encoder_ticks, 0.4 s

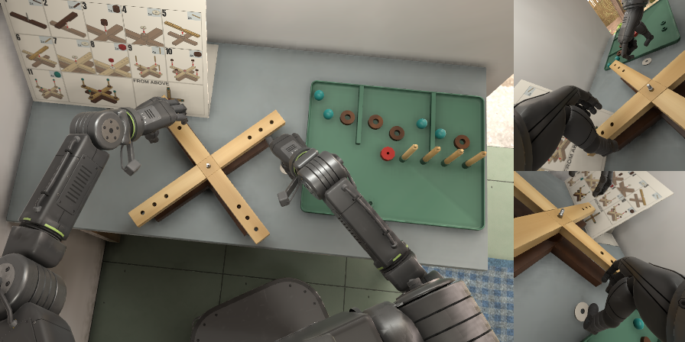R joints -9 19 -11 107 12 -56 8, 437 -201 63, 2 2 -100, 99 16 2, 26, tips 13 13 91, 13 66 92, 5 37 62, -8 34 56, -18 33 50. L joints 58 17 -76 59 92 -45 -52, 576 -5 133, 6 -7 -100, -21 97 -8, 56, tips 13 -5 105, 17 -74 106, 3 -74 105, -10 -74 102, -23 -74 92. Torso joints 856. Base. Camera 186 -37 1130, 23 -10 -97, -40 -92 0
1949,2262,1920,3270,2188,1406,2137,26,13,13,91,13,66,92,5,37,62,-8,34,56,-18,33,50,2705,2241,1178,2723,3098,1538,1451,56,13,-5,105,17,-74,106,3,-74,105,-10,-74,102,-23,-74,92,856,0,0,2048

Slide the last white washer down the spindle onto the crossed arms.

1926,2231,1942,3217,2125,1461,2175,26,13,13,91,13,66,92,5,36,63,-8,34,56,-17,33,50,2705,2241,1178,2723,3098,1538,1451,56,13,-5,105,17,-73,106,3,-74,106,-10,-74,102,-23,-74,92,856,0,0,2048
